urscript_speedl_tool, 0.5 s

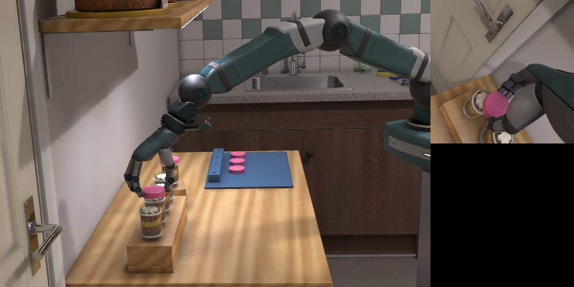R -155 466 1348, 0 100 0, -94 0 -34, 47, tips 15 16 124, 21 77 126, 4 78 125. Base. Camera 643, -1 26 96, 100 3 0

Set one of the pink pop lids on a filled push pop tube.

speedl(in_tool([0.028, 0.022, 0.001, -0.01, 0.00, -0.03]), a=5)
rq_move(170)
set_thumb([0.000, 0.000, 0.000])
set_index([0.000, 0.000, 0.000])
set_middle([0.000, 0.000, 0.000])
set_base([0.000, 0.000, 0.000])
